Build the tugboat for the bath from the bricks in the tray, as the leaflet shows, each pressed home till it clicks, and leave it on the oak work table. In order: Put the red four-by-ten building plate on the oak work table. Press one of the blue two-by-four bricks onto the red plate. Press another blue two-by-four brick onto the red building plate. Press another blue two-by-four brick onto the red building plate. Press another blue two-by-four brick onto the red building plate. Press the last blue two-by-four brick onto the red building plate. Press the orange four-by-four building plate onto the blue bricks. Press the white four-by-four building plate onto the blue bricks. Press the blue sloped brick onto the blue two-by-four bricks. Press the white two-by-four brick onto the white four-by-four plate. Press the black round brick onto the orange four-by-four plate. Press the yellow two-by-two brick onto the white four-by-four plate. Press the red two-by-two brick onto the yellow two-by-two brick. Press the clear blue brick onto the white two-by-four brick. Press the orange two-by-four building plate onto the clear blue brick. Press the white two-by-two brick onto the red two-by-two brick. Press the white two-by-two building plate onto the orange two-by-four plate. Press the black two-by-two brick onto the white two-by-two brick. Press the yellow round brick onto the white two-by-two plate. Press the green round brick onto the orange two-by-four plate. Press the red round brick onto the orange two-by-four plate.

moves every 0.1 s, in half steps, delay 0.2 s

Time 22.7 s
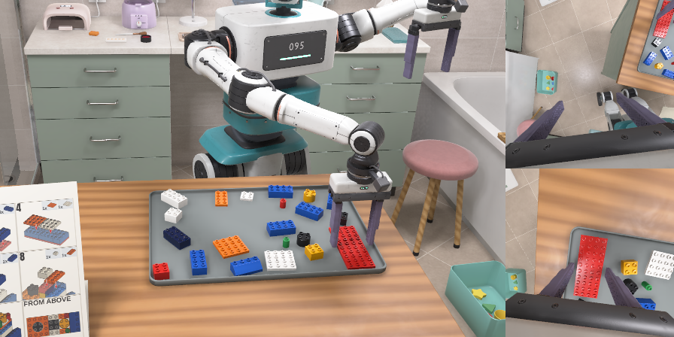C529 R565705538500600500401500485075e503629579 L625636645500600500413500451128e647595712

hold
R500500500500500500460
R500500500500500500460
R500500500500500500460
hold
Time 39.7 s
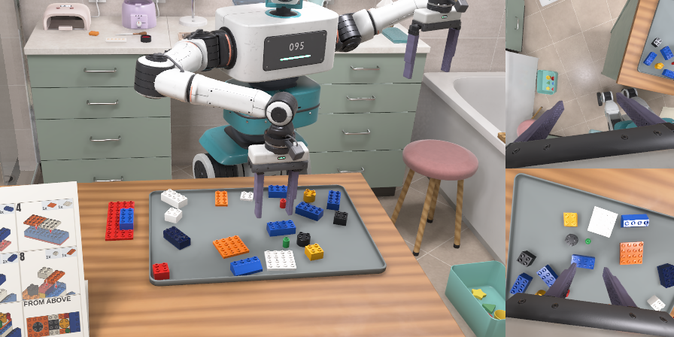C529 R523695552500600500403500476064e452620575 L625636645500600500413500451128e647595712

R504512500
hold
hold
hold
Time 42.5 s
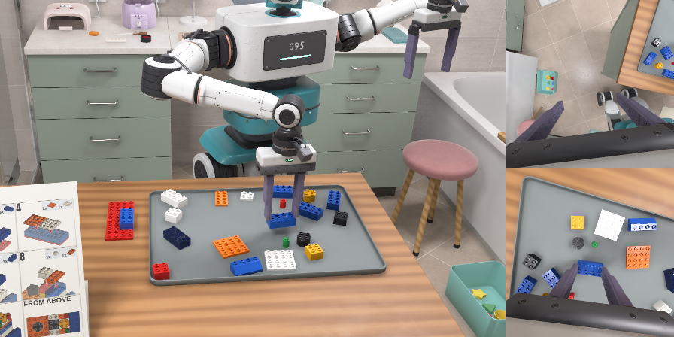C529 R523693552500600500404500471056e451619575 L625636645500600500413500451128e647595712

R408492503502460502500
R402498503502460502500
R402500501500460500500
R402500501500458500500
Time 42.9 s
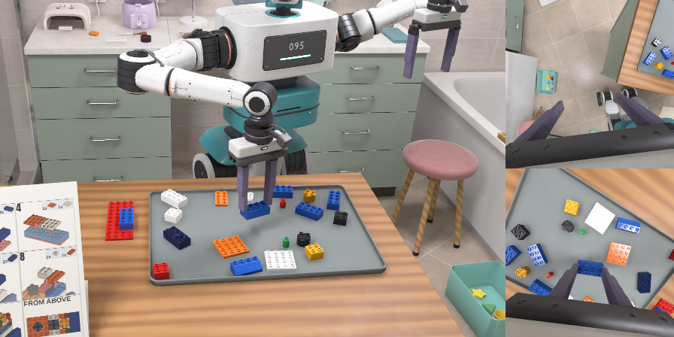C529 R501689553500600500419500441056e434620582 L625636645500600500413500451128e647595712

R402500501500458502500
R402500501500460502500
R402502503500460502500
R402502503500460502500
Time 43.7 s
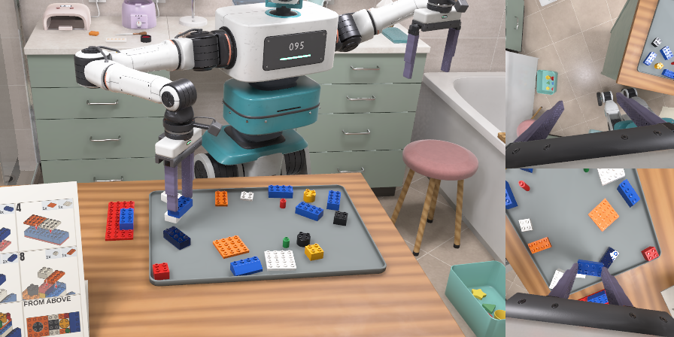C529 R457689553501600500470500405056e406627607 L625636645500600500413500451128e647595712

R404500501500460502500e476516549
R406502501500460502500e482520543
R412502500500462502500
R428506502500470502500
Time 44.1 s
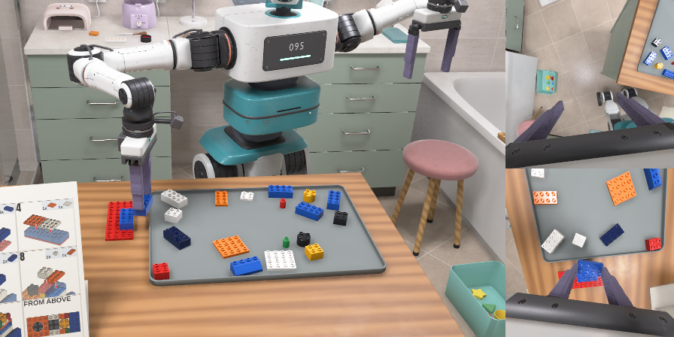C529 R435690554501600500500500400056e400631618 L625636645500600500413500451128e647596712

R444512503500478502500
R466514500500488500500
R486516499500496500500
R496510500
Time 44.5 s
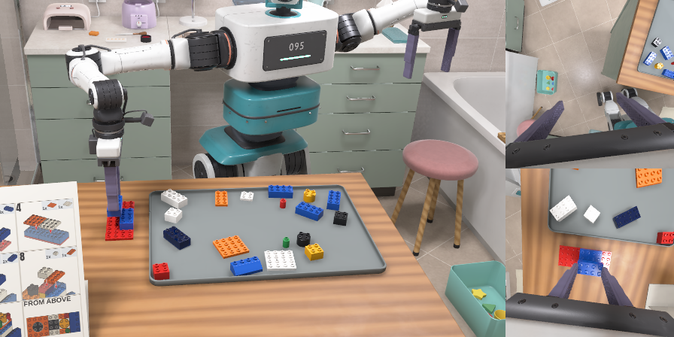C529 R425692554500600500514500401056e398632624 L625636645500600500413500451128e647596712

hold
R500500500
hold
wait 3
R500504500
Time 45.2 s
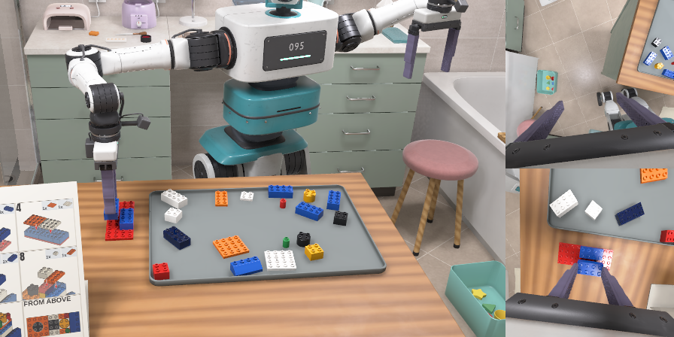C529 R424693554500600500514500401056e398632624 L625636645500600500413500451128e647596712

R500512500
R500520500
R500524500
R502520500
R502512500
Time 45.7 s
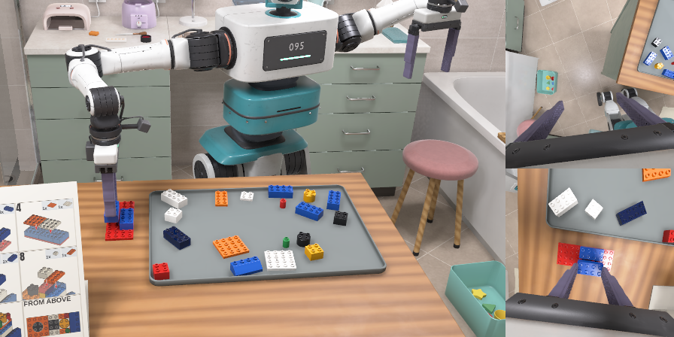C529 R424696554500600500514500401056e398632624 L625636645500600500413500451128e647596712

R502508500
R500506500
R500506500
R500508500
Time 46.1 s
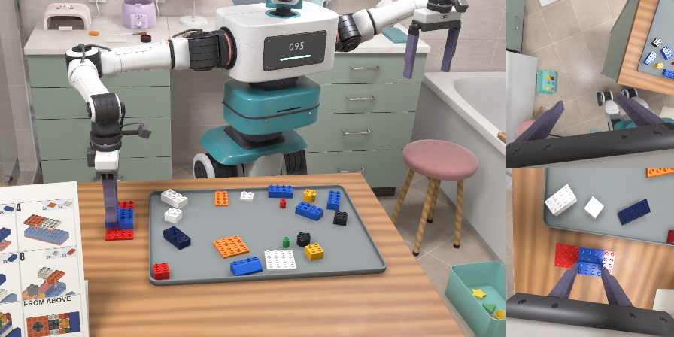C529 R425699554500600500514500401056e398632624 L625636645500600500413500451128e647596712

R500514500
R500522500
R500530500
R500536500
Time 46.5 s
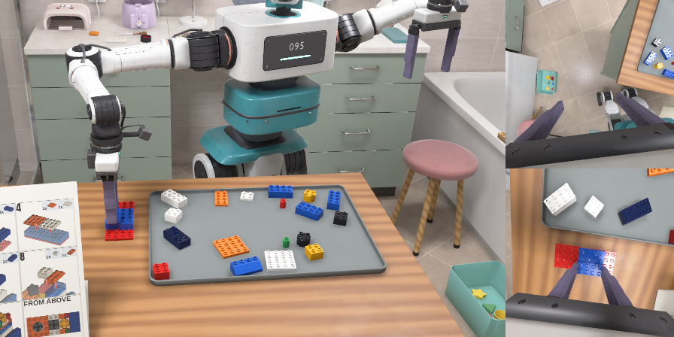C529 R425700554500600500514500401056e398632624 L625636645500600500413500451128e647595712

R500532502
R500530502
R500516502
R500504500e500508502
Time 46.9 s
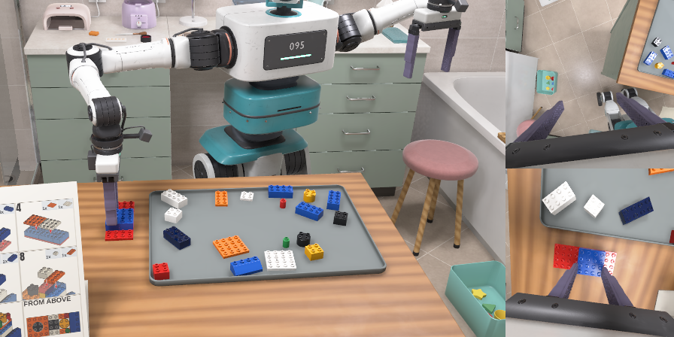C529 R425701554500600500514500401057e398632624 L625636646500600499413500451128e647596712

R500500500
hold
R500500502
hold
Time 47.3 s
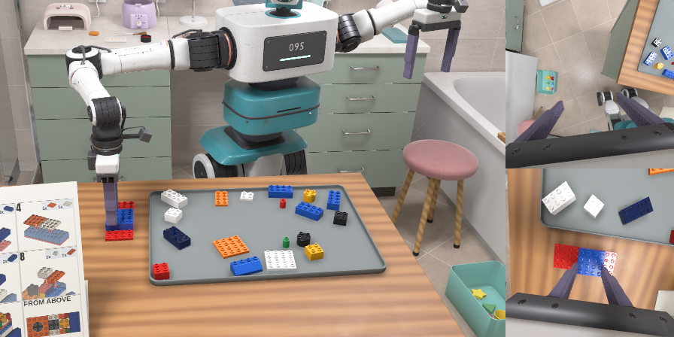C529 R425701554500600500514500401056e398633624 L625636645500600500413500451128e647596712

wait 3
R500498500500500500510
R500498500500500500509
hold
hold
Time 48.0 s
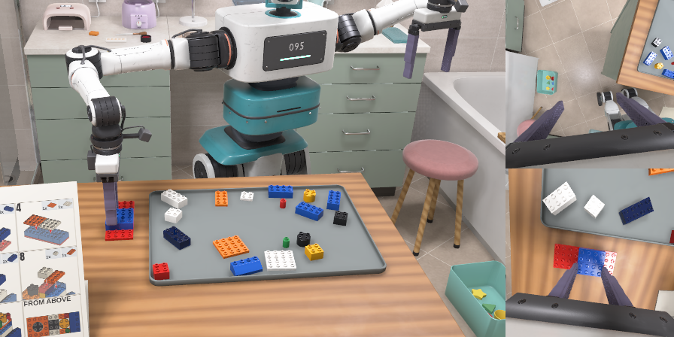C529 R425701554500600500514500401058e397633624 L625636645500600500413500451128e647596712

hold
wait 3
R500492500
R504482502
R527472511
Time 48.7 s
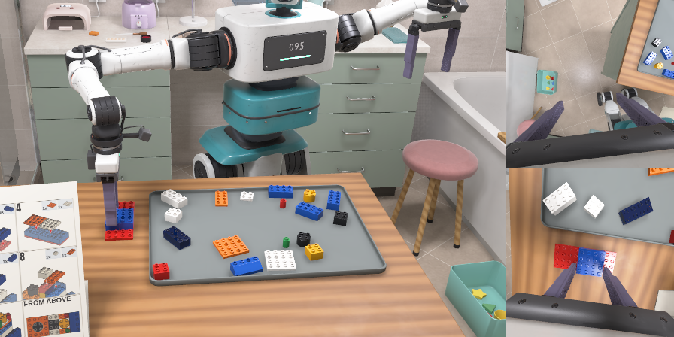C529 R425700554500600500514500401065e397633624 L625636645500600500413500451128e647596712

R553466521500502500467
R578474530500504500500 L500500500
R592492537
R598500539502504500500
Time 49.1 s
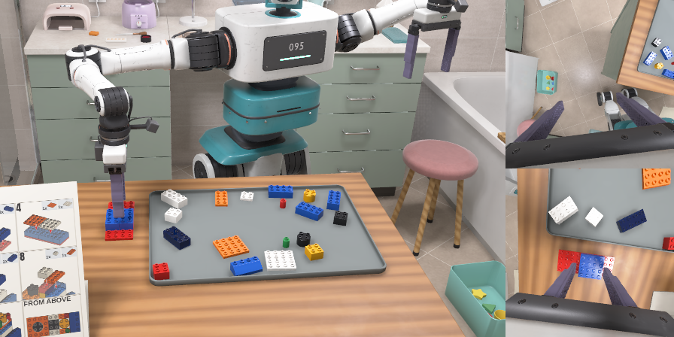C529 R436694558500600499512499401065e398632623 L625636645500600500413500451128e647596712

R600500539
R598500539500504498500
R598500539500504498500
R598502541
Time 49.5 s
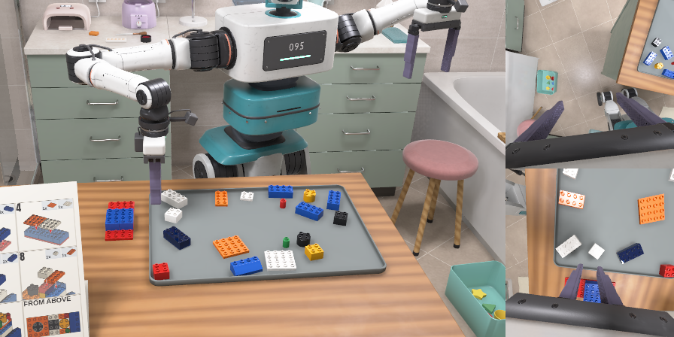C529 R455693566499600500510500401032e401630616 L625636645500600500413500451128e647595712

R598502539502504498500
R598500539e547480434
R598500539500504498500e556474429 Le500496502
R598500539500504498500
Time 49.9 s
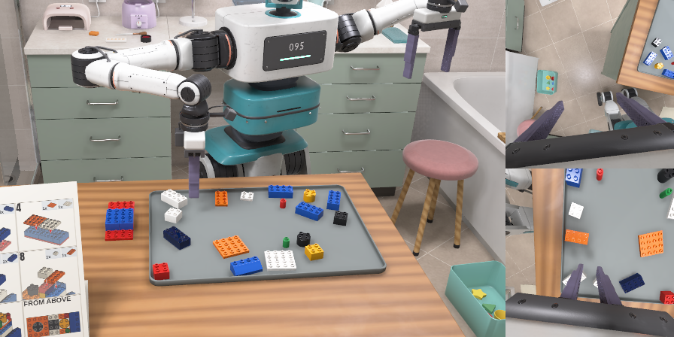C529 R477694575500600500507500400032e409626602 L625636645500600500413500451128e647595712

R598500539500504500500
R598500541502504500500
R598500539502504498500e597478439
R596500537e598478449
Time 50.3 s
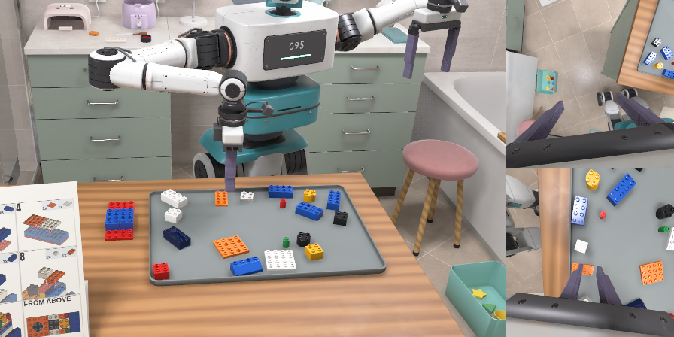C529 R499694584499600500505500400032e428622585 L624636645500600500413500451128e647595712

R590500535500504498500e598484459
R578504530e585492470
R561510523500502498500e569496480
R537516514
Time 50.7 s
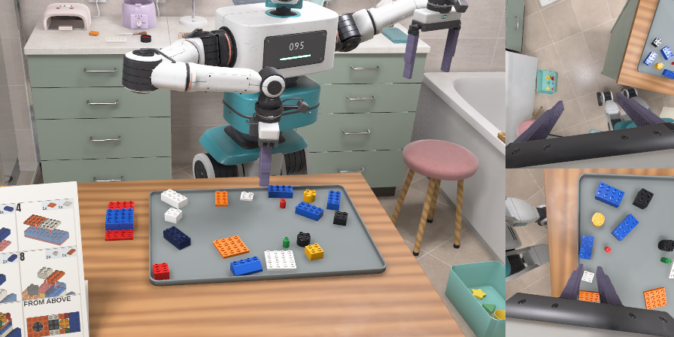C529 R521694593499600500502500400032e449618576 L625636645500600500413500451128e646595712

R516518507
hold
hold
R500500500
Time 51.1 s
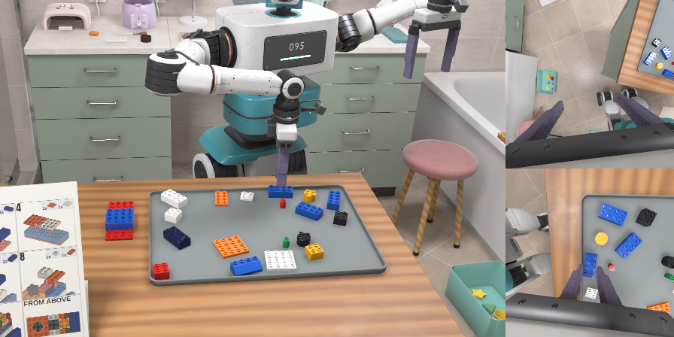C529 R527697595500600500501500400032e456618574 L625636645500600500413500451128e646595712

hold
hold
R500510498
R500520498
R500520498
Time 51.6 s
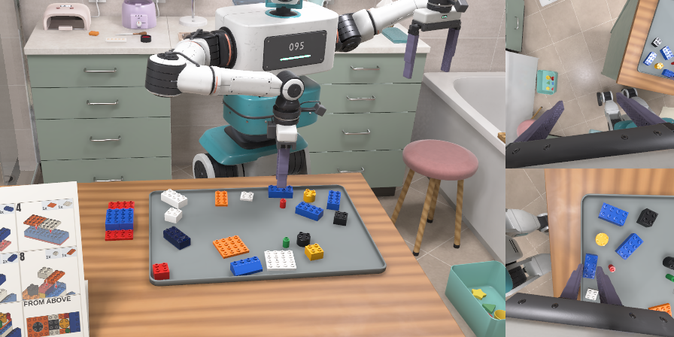C529 R527697595500600500501500400032e456619574 L625636645500600500413500451128e646595712

R500514500
hold
hold
R500500500500500500467
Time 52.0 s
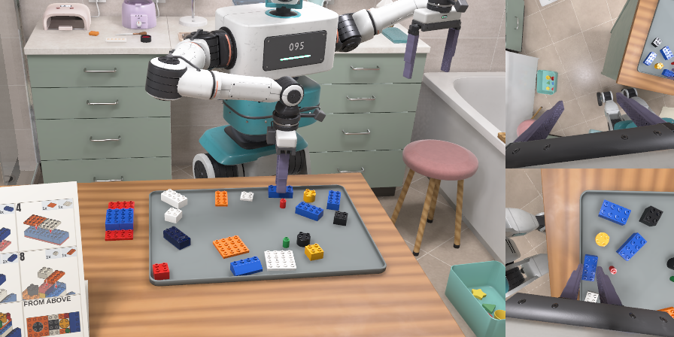C529 R527701595500600500501500400032e456621574 L625636645500600500413500451128e646595712

hold
hold
hold
hold
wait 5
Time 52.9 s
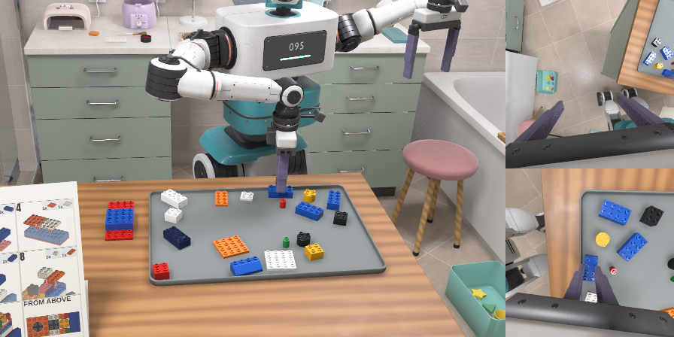C529 R527701595500600500501500400024e456621574 L625636645500600500413500451128e646595712

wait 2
R500472500
R496446498500504500500
R472446493500516500500
R445458489500528500500
R421476482500536500500
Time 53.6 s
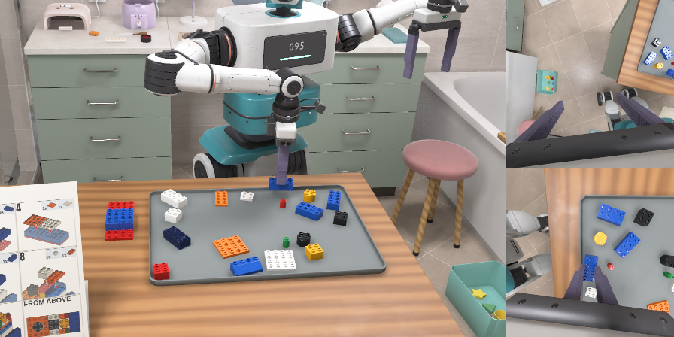C529 R523691594500600500493500400024e452617575 L625636645500600500413500451128e646595712

R405492477500538502500
R399498477500538502500
R399500477500540502500
R399502477500540502500
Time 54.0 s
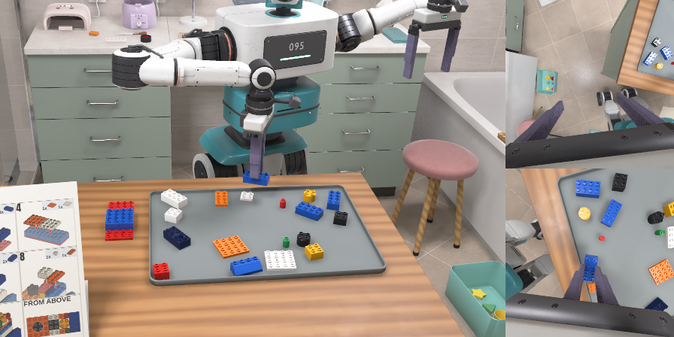C529 R504689590501600500468500405024e429619585 L625636645500600500413500451128e646595712

R399502475500540502500
R399500475500540502500
R399500475500538502500
R399500475500538502500
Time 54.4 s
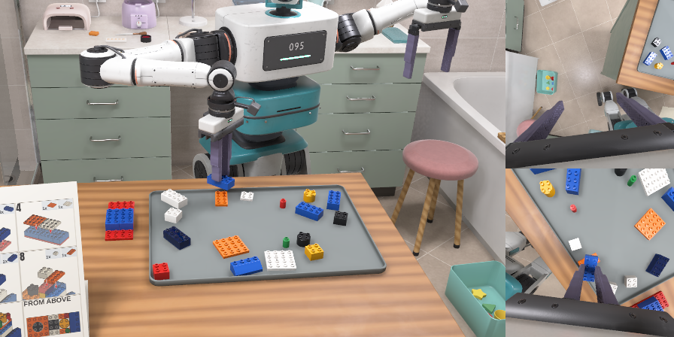C529 R482689584501600500440501420024e409626603 L624636645500600500413500451128e646595712

R401500475500540502500e456532584
R401500477500540502500
R401500477500540502500
R399502475500540502500
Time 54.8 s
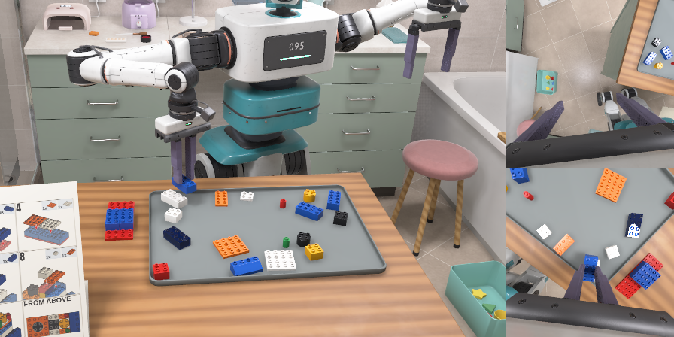C529 R457689578501600500416501445024e398633622 L624636645500600500413500451128e646595712

R399500475498538502500e489522553
R403500475498538502500
R409502479500536502500
R423506482500530502500e495488522
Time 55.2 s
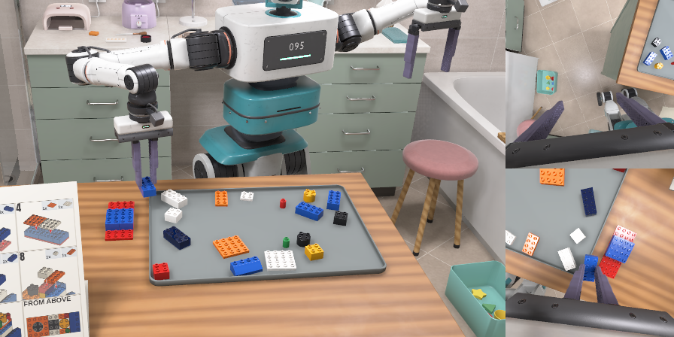C529 R434689573501600500404501473024e395637634 L624636645500600500413500451128e646595712

R441510485498522502500
R463514490498512502500
R484516495
R494510498
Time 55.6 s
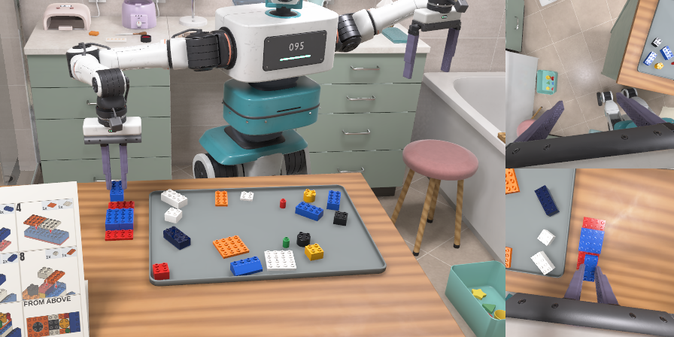C529 R423692570500600500401500486024e394636639 L624636645500600500413500451128e646595712

R498504500500500500500
hold
R502500500
hold
hold
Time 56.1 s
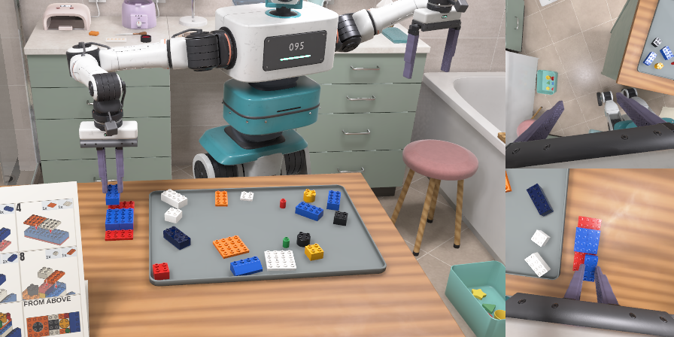C529 R423693570500600500401500486024e394636639 L625636645500600500413500451128e646595712

hold
R502504500
R502510500
R500520500
R500526500
R500520500
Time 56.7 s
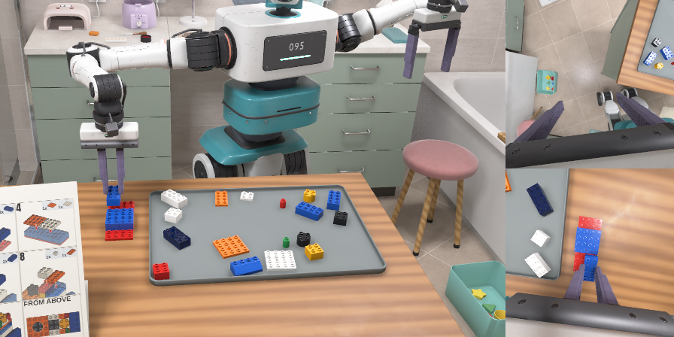C529 R423695570500600500401500486024e394635639 L625636645500600500413500451128e646595712

R500512498
R500508498
R500506500
R500506500
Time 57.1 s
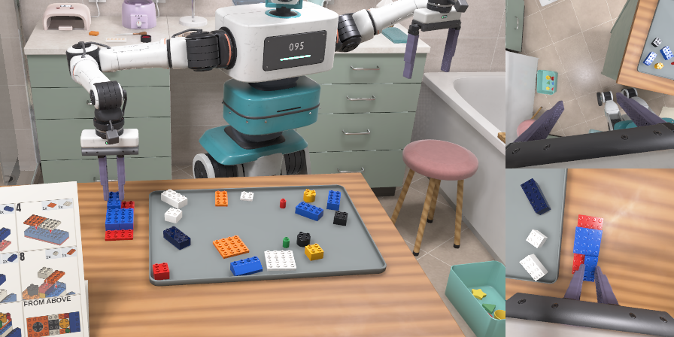C529 R423699570500600500401500486024e394635639 L625636645500600500413500451128e646595712

R500508500
R500514500
R500524500
R500532500
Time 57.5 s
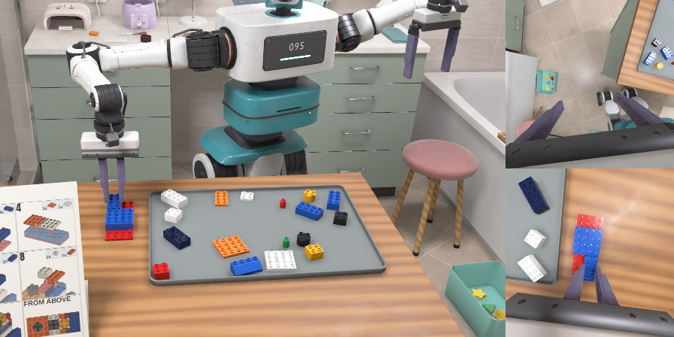C529 R423700570499600500401499486024e394635639 L625636645500600500413500451128e646595712

R498534500e500510504
hold
R500528500
R500516500
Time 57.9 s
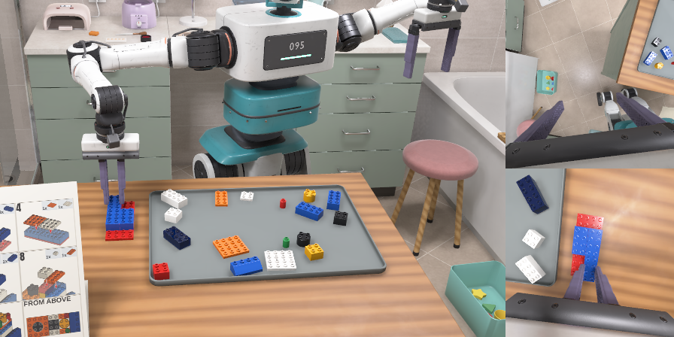C529 R423701570499600499401499486025e394636640 L625636646500600499413500451128e647595712

R500502500
R500500500
hold
hold
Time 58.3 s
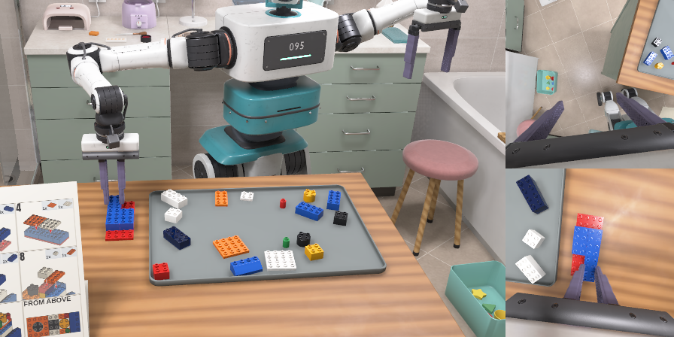C529 R423701570500600499401500486024e394636640 L624636645500600500413500451128e646595712

hold
R500498500
R500498500500498500510
R500498500500498500509
hold
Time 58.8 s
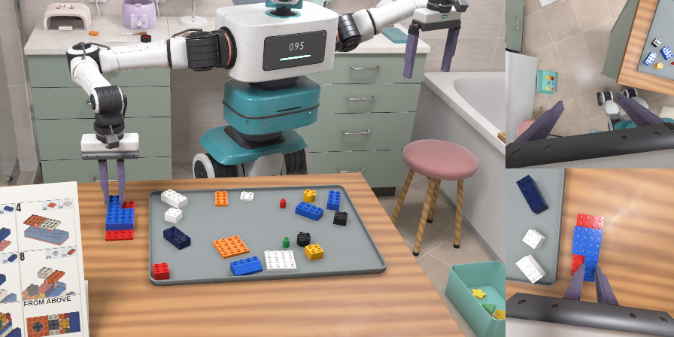C529 R423701570500600500401500486024e394636640 L625636645500600500413500451128e646595712

hold
hold
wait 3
R500492500
R504482500500502500500
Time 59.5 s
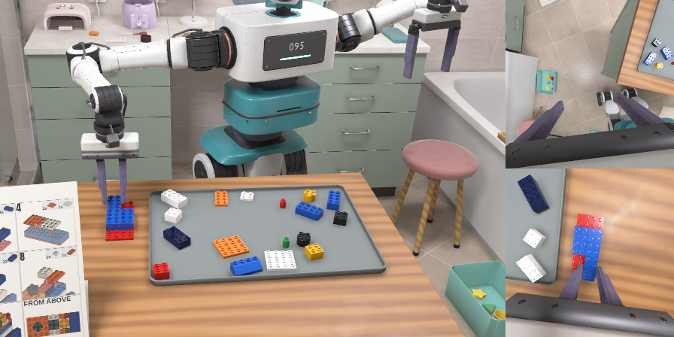C529 R423700570500600500401500486033e394636640 L625636645500600500413500451128e646595712

R528472503500504500500
R554466507500504500500
R579476510500506500500e506498466
R595490511500506500500e510496453
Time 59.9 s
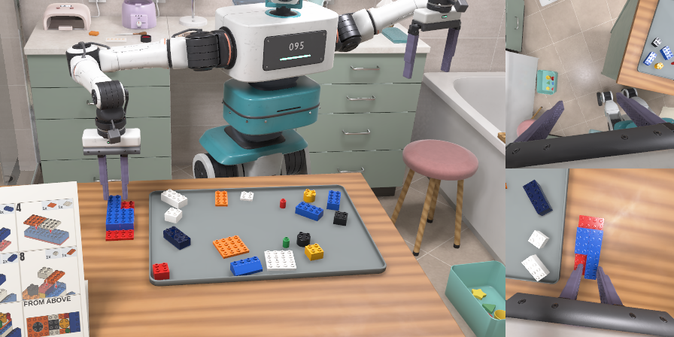C529 R427696570500600499401500487033e394635637 L624636645500600500413500451128e646595712

R601498511502506500500e513486441
R601502513502508500500e517486437
R603502513500508498500
R603500511500506498500
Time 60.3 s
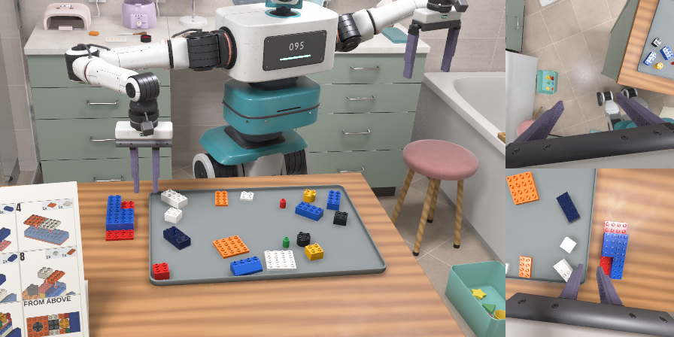C529 R448693573499600500400499492033e397633625 L625636645500600500413500451128e646595712

R601500513500506498500
R601500513500508498500
R601500511500508498500
R601500511500506498500
